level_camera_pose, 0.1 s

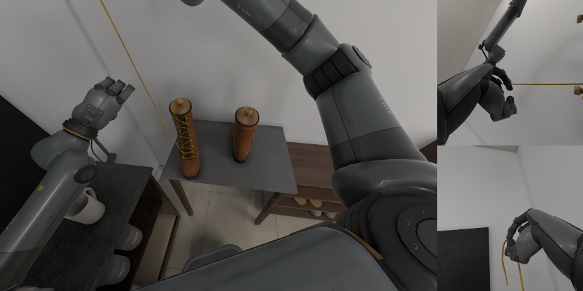R -264 -65 423, -94 14 -30, -28 -80 52, 0, tips 17 38 108, 24 52 110, 6 44 66, -13 42 58. L -268 218 392, 4 6 100, -71 71 -1, 4, tips 17 -32 108, 25 -61 109, 6 -44 75, -13 -40 67. Base. Camera 629, 0 76 65, 100 0 0
R434484356406514470472420552000t500500500i500500500m500500500r500500500 L433555348504506600429571499004t500500500i500500500m500500500r500500500 B500500500

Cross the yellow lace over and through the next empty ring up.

R433477355407518468468417546000t501505498i500494497 L432556348515508599425566506004
